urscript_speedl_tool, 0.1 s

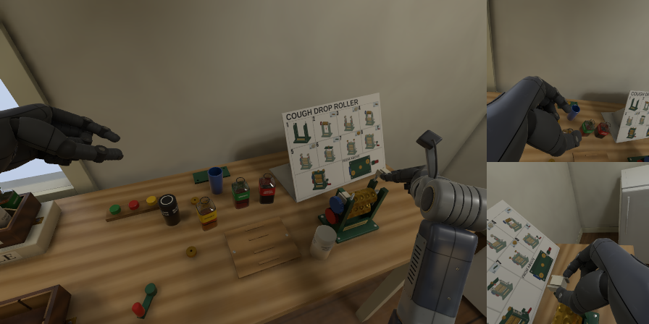R 375 381 421, -24 63 74, 95 -1 32, 8, tips 15 31 124, 15 63 125, 7 45 63, -10 42 56, -22 41 51. L -191 181 266, 72 57 38, 47 0 -88, 18, tips 15 -24 124, 15 -70 125, 7 -43 74, -10 -40 66, -22 -39 60. Base. Camera 583, 0 63 78, 100 0 0

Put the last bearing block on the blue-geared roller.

speedl(in_tool([-0.032, 0.003, 0.036, -0.06, 0.06, 0.04]), a=5) # right
rq_move(255) # right
set_thumb([0.000, 0.000, 0.000]) # right
set_index([0.000, 0.000, 0.000]) # right
set_middle([0.000, 0.000, 0.000]) # right
set_ring([0.000, 0.000, 0.000]) # right
set_little([0.000, 0.000, 0.000]) # right
speedl(in_tool([0.000, 0.000, 0.000, 0.00, 0.00, 0.00]), a=5) # left
rq_move(208) # left
set_thumb([0.000, 0.000, 0.000]) # left
set_index([0.000, 0.000, 0.000]) # left
set_middle([0.000, 0.000, 0.000]) # left
set_ring([0.000, 0.000, 0.000]) # left
set_little([0.000, 0.000, 0.000]) # left
set_base([0.000, 0.000, 0.00])
